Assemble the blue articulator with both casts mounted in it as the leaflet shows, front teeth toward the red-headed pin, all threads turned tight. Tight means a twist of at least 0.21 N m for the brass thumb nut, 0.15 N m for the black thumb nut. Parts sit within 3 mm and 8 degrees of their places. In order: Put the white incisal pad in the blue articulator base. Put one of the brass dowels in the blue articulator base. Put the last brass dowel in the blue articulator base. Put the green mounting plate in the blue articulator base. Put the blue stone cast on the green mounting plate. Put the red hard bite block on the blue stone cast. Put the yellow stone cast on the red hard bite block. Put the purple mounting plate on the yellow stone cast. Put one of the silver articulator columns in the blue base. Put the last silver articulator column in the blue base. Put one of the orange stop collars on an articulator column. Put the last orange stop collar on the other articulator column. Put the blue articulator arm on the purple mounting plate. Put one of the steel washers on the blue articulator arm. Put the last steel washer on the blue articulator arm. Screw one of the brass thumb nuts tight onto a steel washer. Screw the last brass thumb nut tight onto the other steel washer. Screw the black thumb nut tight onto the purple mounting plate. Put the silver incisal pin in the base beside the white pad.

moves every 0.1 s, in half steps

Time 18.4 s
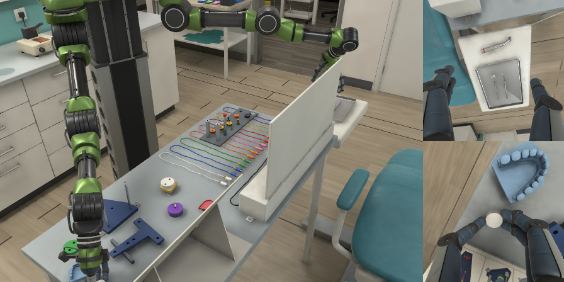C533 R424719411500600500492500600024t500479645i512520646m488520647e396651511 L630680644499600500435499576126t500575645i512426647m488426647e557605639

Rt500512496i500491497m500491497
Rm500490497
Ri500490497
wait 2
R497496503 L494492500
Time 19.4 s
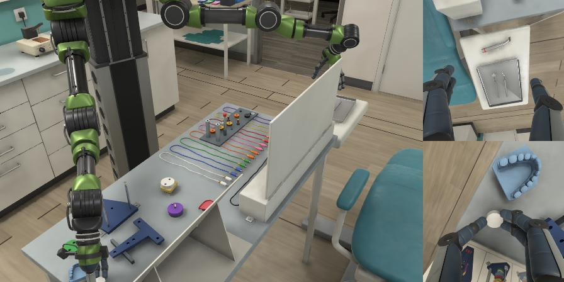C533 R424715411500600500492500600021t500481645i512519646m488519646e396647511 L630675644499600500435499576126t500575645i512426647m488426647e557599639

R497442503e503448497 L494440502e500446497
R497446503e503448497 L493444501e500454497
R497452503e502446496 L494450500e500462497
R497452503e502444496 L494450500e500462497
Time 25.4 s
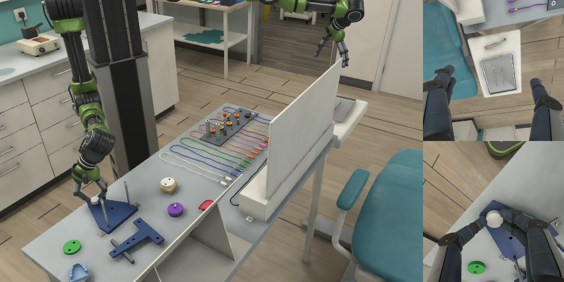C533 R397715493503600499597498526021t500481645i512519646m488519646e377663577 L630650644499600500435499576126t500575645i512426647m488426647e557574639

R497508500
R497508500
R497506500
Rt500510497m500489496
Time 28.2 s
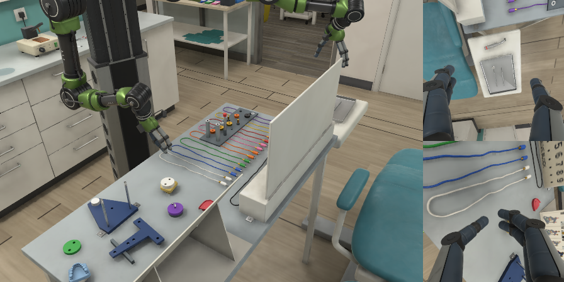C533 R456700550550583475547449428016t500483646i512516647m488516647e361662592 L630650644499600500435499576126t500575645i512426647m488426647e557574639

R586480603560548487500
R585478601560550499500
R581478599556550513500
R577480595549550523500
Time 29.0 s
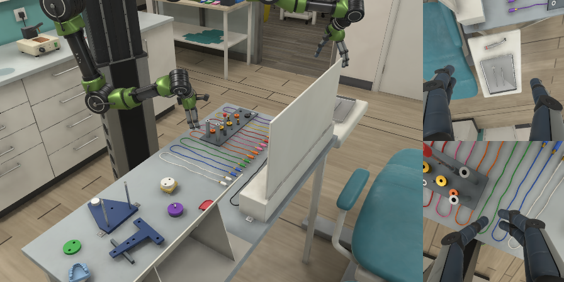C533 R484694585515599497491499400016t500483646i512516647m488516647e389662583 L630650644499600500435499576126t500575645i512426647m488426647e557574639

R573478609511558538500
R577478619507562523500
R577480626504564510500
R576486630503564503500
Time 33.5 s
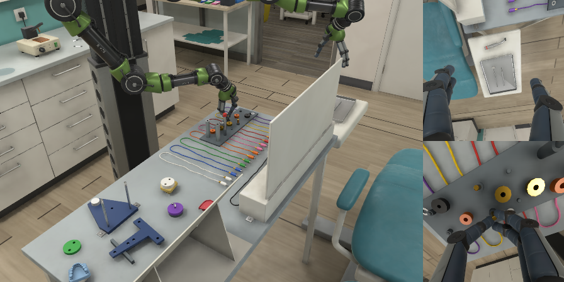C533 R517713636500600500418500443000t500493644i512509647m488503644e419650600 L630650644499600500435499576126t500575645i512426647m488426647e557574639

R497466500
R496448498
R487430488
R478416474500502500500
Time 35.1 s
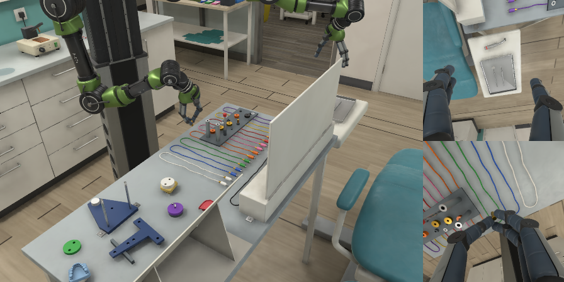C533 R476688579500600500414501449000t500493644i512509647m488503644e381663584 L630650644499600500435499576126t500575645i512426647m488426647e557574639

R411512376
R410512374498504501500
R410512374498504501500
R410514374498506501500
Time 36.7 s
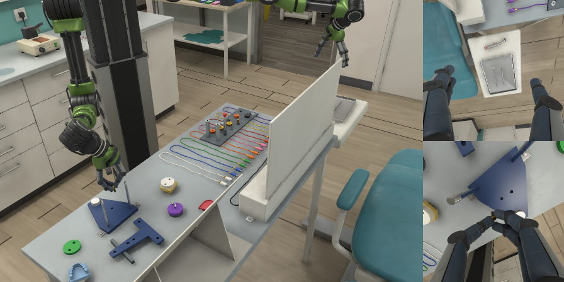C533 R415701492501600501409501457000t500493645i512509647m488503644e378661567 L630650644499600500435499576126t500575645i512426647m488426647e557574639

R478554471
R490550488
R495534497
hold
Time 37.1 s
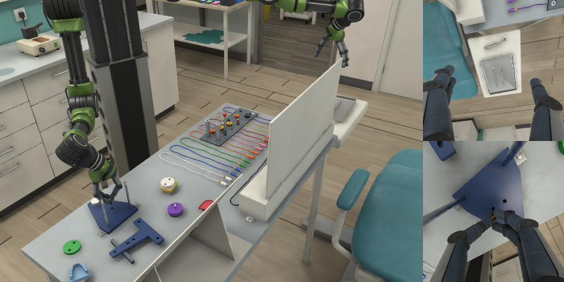C533 R413710489500600500409500458000t500493645i512509647m488503644e377661565 L630650644499600500435499576126t500575645i512426647m488426647e557574639

hold
Rt500506498i500489495m500499500
hold
hold
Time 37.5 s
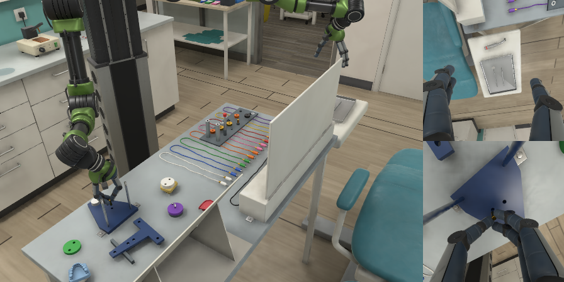C533 R413710488500600500409500458000t500492645i512509647m488503644e377661565 L630650644499600500435499576126t500575645i512426647m488426647e557574639

hold
hold
hold
R498502501497500503500
R500506503492500507500
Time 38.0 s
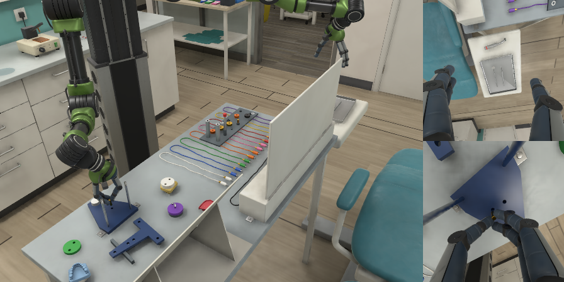C533 R413710488499600499409499458000t500492645i512509647m488503645e377661565 L630650644499600500435499576126t500575645i512426647m488426647e557574639

R501508504488500508500
R501508504487500509500
R498508501488500508500
R498510501491500505500
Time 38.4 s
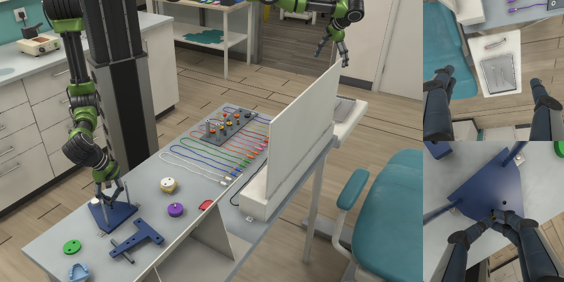C533 R413712489494599492410491458000t500492645i512509647m488503645e377662569 L630650644499600500435499576126t500575645i512426647m488426647e557574639

R498510501494500502500
R498508501
R497506500
R497504500
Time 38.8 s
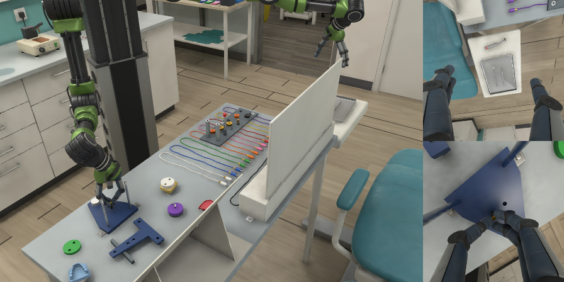C533 R413713489493599490410489459000t500492645i512509647m488503645e377662570 L630650644499600500435499576126t500575645i512426647m488426647e557574639

R497504500
hold
R498504501
R498506501
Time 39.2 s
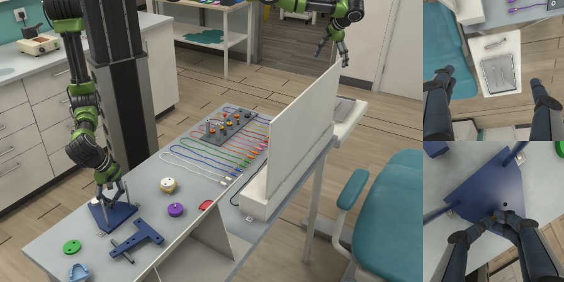C533 R413714489493599490410489459000t500492645i512509647m488503645e377662570 L630650644499600500435499576126t500575645i512426647m488426647e557574639

R498508501
R497508500
R497506500
hold
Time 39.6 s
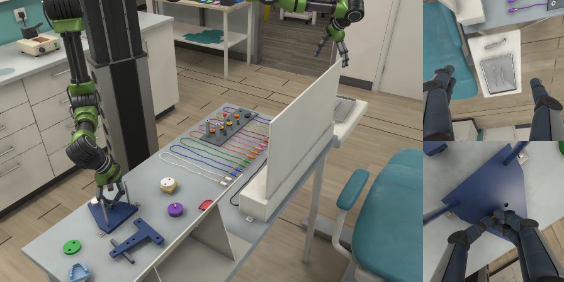C533 R413716489493599490410489459000t500492645i512509647m488503645e377662570 L630650644499600500435499576126t500575645i512426647m488426647e557574639

hold
hold
Rt500503499i500494498
Rt500501500i500499500m500499500
Rt500498500i500502500m500502500
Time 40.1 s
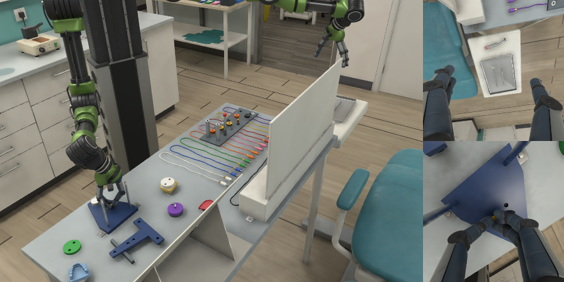C533 R413716489493599490410489459000t500492646i512509648m488503645e377662570 L630650644499600500435499576126t500575645i512426647m488426647e557574639

R497498500t500497500i500503500m500503500
R498480501t500496500i500503499m500505500
R501460504t500501500i500499500m500501500
R510444518t500494500i500505500m500507501
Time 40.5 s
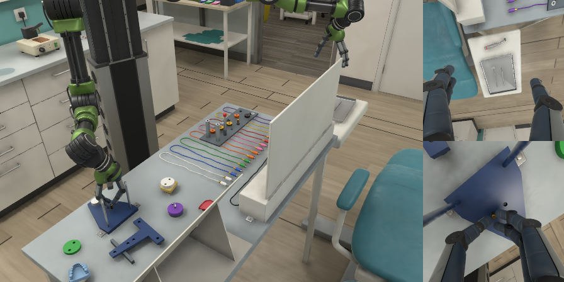C533 R413713489493599489410489459003t500489646i512512647m488507645e377662570 L630650644499600500435499576126t500575645i512426647m488426647e557574639

R523440533t500494500i500504500m500508502
R544444560503500500500i500504499
R562452581m500505501
R578462602503500497500
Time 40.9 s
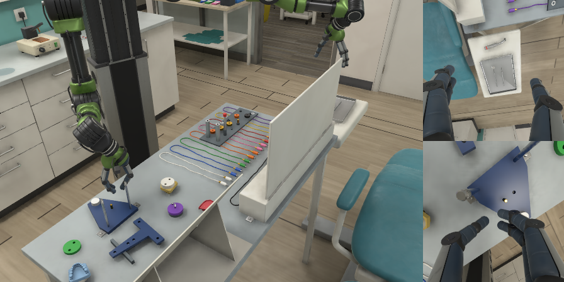C533 R421702498492599490410489459014t500483646i512516647m488514646e377662575 L630650644499600500435499576126t500575645i512426647m488426647e557574639

R587472613m500502500
R591476617503500497500
R592478619503500497500
R593480620505500496500
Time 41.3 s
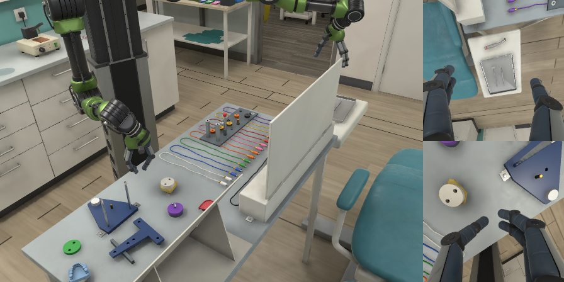C533 R438698519493599491410490458016t500483646i512516647m488516646e375663583 L630650644499600500435499576126t500575645i512426647m488426647e557574639

R593480620
R595480619505500496500
R595480619
R595480619505500496500
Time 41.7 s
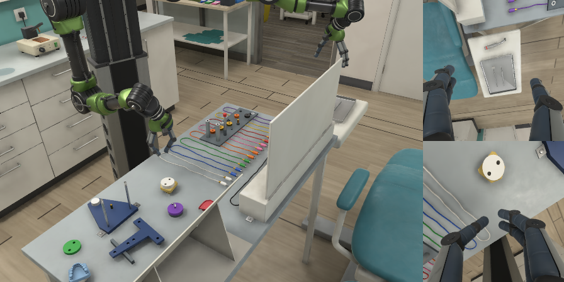C533 R455694540494600492409491458016t500483646i512516647m488516646e375663584 L630650644499600500435499576126t500575645i512426647m488426647e557574639

R593480620505500496500
R592480619505500496500
R595478619505500496500
R595478619505500496500
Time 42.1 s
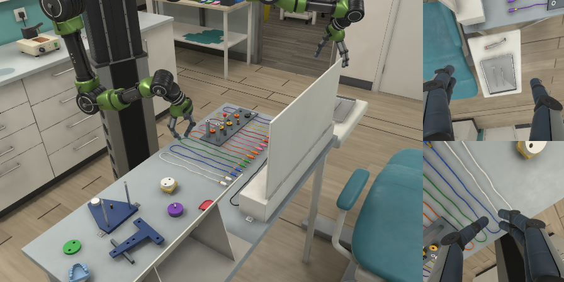C533 R473691562495600494409493458016t500483646i512516647m488516646e382663583 L630650644499600500435499576126t500575645i512426647m488426647e557574639

R595478619505500496500
R595478619503500495500
R595478619503500495500
R593482620
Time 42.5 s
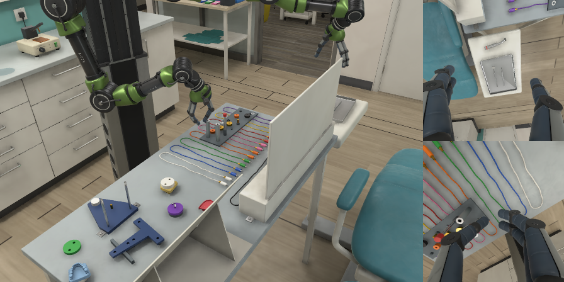C533 R491687583497600496409496458016t500483646i512516647m488516646e395661584 L630650644499600500435499576126t500575645i512426647m488426647e557574639

R595486622505500496500
R593492620
R595498619
R594512617503500497500
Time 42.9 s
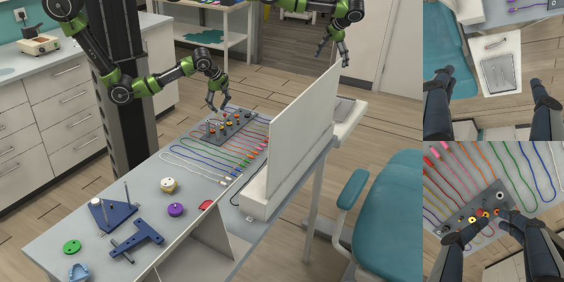C533 R508685605498600498409497458016t500483646i512516647m488516646e411655590 L630650644499600500435499576126t500575645i512426647m488426647e557574639

R590526613505500496500
R577544598
R562558581
R544574557502500496500
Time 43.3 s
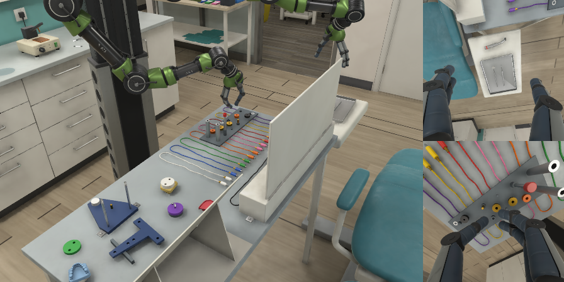C533 R524693624498600499409498458016t500483646i512516647m488516646e424647598 L630650644499600500435499576126t500575645i512426647m488426647e557574639

R529582536
R513576515
R504562505
R499538498
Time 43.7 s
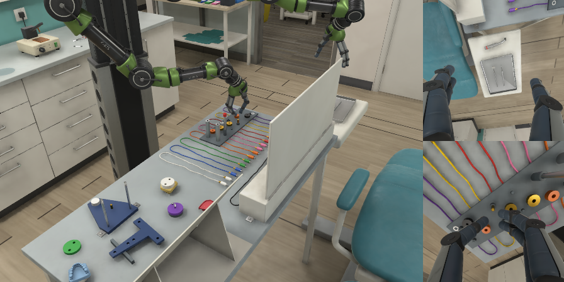C533 R528705629499600500409499458016t500483646i512516647m488516646e428644600 L630650644499600500435499576126t500575645i512426647m488426647e557574639

hold
hold
hold
hold
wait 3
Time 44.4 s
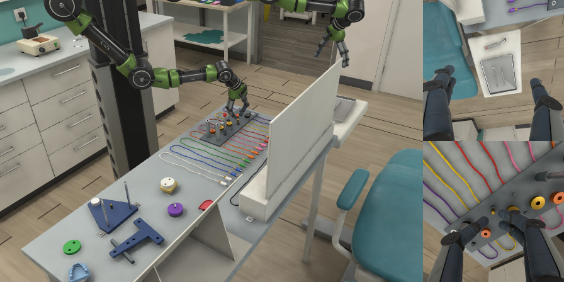C533 R528708628500600500409500458016t500483646i512516647m488516646e428644600 L630650644499600500435499576126t500575645i512426647m488426647e557574639

R496510501
R496524501
R496530501
R497528500
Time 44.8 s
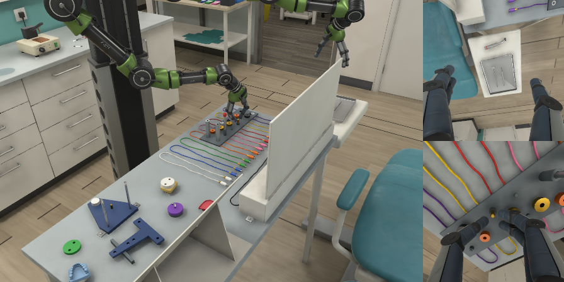C533 R528713628500600500409500458016t500483646i512516647m488516646e428644600 L630650644499600500435499576126t500575645i512426647m488426647e557574639

R497516500
hold
hold
Rt500505500i500496500m500496500
Ri500495500
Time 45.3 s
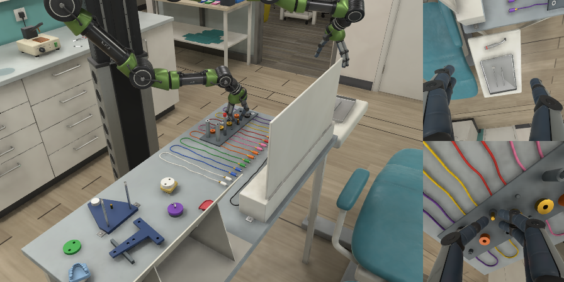C533 R528714628500600500409500458015t500484646i512516647m488515646e428644600 L630650644499600500435499576126t500575645i512426647m488426647e557574639

Rt500505500i500495500m500496500
Rt500505500i500495500m500495500
Rt500505500i500495500
Rt500505500i500495500m500495500
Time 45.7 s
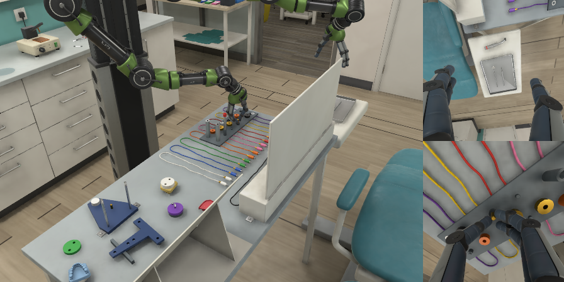C533 R528714628500600500409500458004t500489646i512511647m488511646e428644600 L630650644499600500435499576126t500575645i512426647m488426647e557574639

Rt500501500i500499500m500495500
Rm500495500
Rt500504498i500496498m500499499
Rt500508496i500493497m500498498
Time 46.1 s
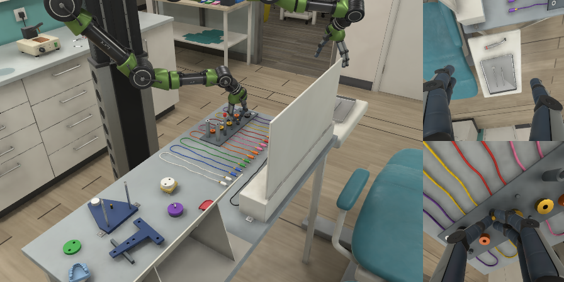C533 R528714628500600500409500458000t500491646i512510647m488505646e428644600 L630650644499600500435499576126t500575645i512426647m488426647e557574639

Rt500511495i500491496m500497497
Rt500509496
Rt500507497i500490496m500498499
hold
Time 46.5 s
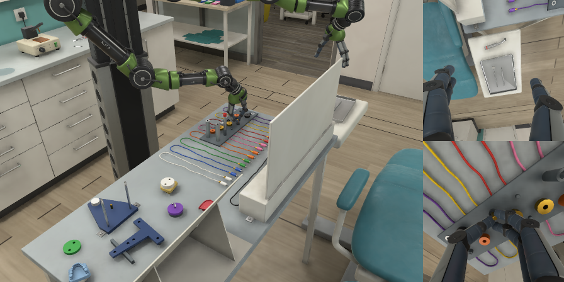C533 R528714628500600500409500458000t500493645i512510647m488504644e428644600 L630650644499600500435499576126t500575645i512426647m488426647e557574639

hold
R498494501
R498490501
R498484501
R496480501
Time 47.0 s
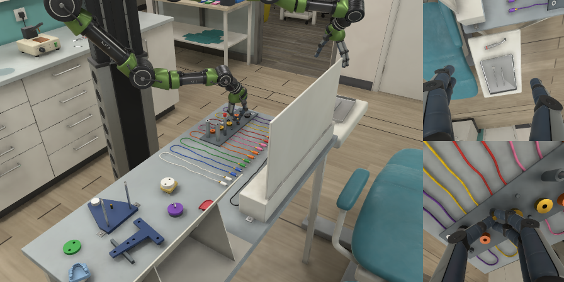C533 R528713628500600500409500458000t500493645i512510647m488504644e429644600 L630650644499600500435499576126t500575645i512426647m488426647e557574639

R494466500
R495448497500502500500
R488424489500504500500
R480406477500504500500
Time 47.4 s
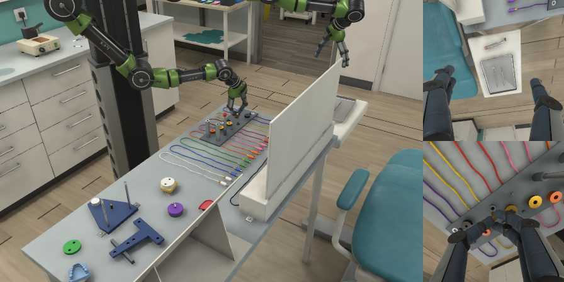C533 R527705628500600500409500459000t500493645i512510647m488504644e427645600 L630650644499600500435499576126t500575645i512426647m488426647e557574639

R463400458500506500500
R448404437500506500500
R429418416498508501500
R418430402500510503500
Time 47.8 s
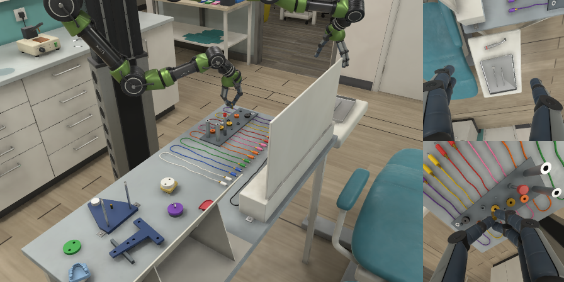C533 R519687618501600500407501462000t500493645i512510647m488504644e419651595 L630650644499600500435499576126t500575645i512426647m488426647e557574639

R409446391500510503500
R405458384500510503500
R402472381498510501500
R402480381498512501500
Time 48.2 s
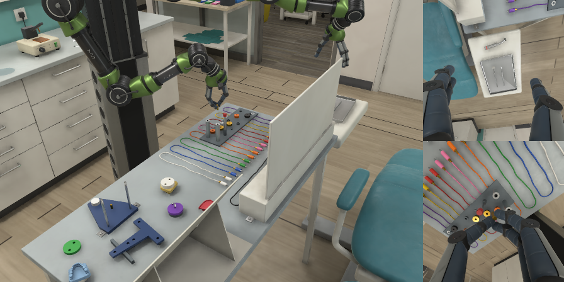C533 R503679597501600500405501468000t500493645i512510647m488504644e406657588 L630650644499600500435499576126t500575645i512426647m488426647e557574639

R401488382498512501500
R399492381500512503500
R401498379500512503500
R401502379498514501500t500506498i500489495
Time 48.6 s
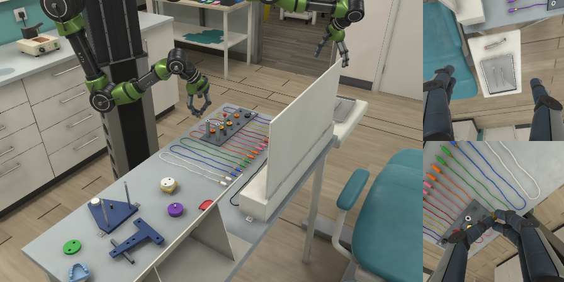C533 R485677576501600501403501476000t500493645i512510647m488504644e391661583 L630650644499600500435499576126t500575645i512426647m488426647e557574639

R401504379498514501500
R401504379498512501500
R401504379498512501500
R401506379498512501500
